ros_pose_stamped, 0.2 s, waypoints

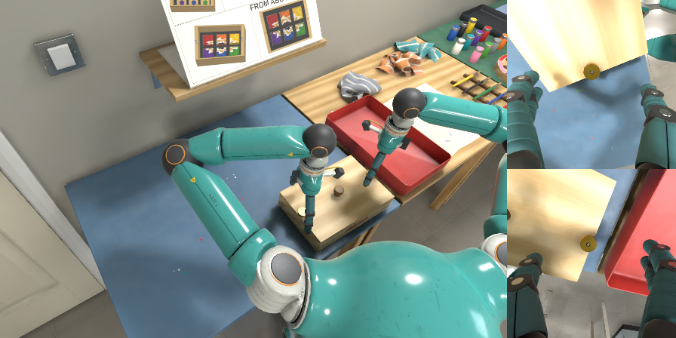R 455 -111 117, 3 -1 -100, 78 -62 3, 126, tips 0 -74 146, 12 73 147, -12 74 147. L 333 130 120, -1 0 -100, -100 -4 1, 126, tips 0 74 146, 12 -74 146, -12 -73 147. Base. Camera -139 320 862, 62 -8 -78, -8 -100 3
right_pose: {position: {x: 0.4547, y: -0.1113, z: 0.1173}, orientation: {x: 0.901, y: 0.433, z: 0.012, w: 0.013}}
right_gripper: {position: 0.1261}
right_thumb: {thumb_x: 0.0000, thumb_y: -0.0743, thumb_z: 0.1460}
right_index: {index_x: 0.0115, index_y: 0.0726, index_z: 0.1467}
right_middle: {middle_x: -0.0115, middle_y: 0.0736, middle_z: 0.1465}
left_pose: {position: {x: 0.3330, y: 0.1300, z: 0.1197}, orientation: {x: 0.720, y: -0.694, z: -0.003, w: 0.001}}
left_gripper: {position: 0.1261}
left_thumb: {thumb_x: 0.0000, thumb_y: 0.0745, thumb_z: 0.1460}
left_index: {index_x: 0.0115, index_y: -0.0738, index_z: 0.1464}
left_middle: {middle_x: -0.0115, middle_y: -0.0733, middle_z: 0.1465}
base: {forward: 0.0000, left: 0.0000, turn_left: 0.000}

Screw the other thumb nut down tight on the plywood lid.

right_pose: {position: {x: 0.4593, y: -0.1167, z: 0.1323}, orientation: {x: 0.889, y: 0.457, z: 0.008, w: 0.012}}
right_thumb: {thumb_x: 0.0000, thumb_y: -0.0750, thumb_z: 0.1460}
right_index: {index_x: 0.0115, index_y: 0.0736, index_z: 0.1464}
right_middle: {middle_x: -0.0115, middle_y: 0.0737, middle_z: 0.1463}
left_pose: {position: {x: 0.3338, y: 0.1399, z: 0.1347}, orientation: {x: 0.738, y: -0.675, z: -0.003, w: 0.002}}
left_thumb: {thumb_x: 0.0000, thumb_y: 0.0748, thumb_z: 0.1459}
left_index: {index_x: 0.0115, index_y: -0.0740, index_z: 0.1463}
left_middle: {middle_x: -0.0115, middle_y: -0.0732, middle_z: 0.1466}
base: {forward: -0.0003, left: -0.0005, turn_left: 0.000}
